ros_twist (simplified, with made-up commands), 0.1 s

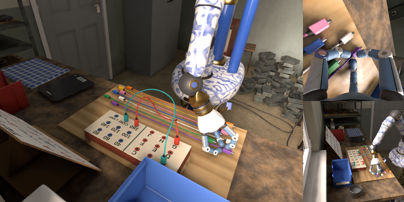R 456 252 20, 1 60 -80, 87 39 31, 17, tips 0 -16 132, 14 8 133, -14 9 133. Base. Camera 968 263 521, -71 -41 -58, -52 85 3

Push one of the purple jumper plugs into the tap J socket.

twist: {linear: {x: -0.001, y: 0.000, z: -0.004}, angular: {x: 0.00, y: 0.00, z: 0.00}}
gripper: {position: 0.017}
thumb: {thumb_x: 0.000, thumb_y: 0.000, thumb_z: 0.000}
index: {index_x: 0.000, index_y: 0.000, index_z: 0.000}
middle: {middle_x: 0.000, middle_y: 0.000, middle_z: 0.000}
cmd_vel: {linear: {x: 0.000, y: 0.000}, angular: {z: 0.00}}
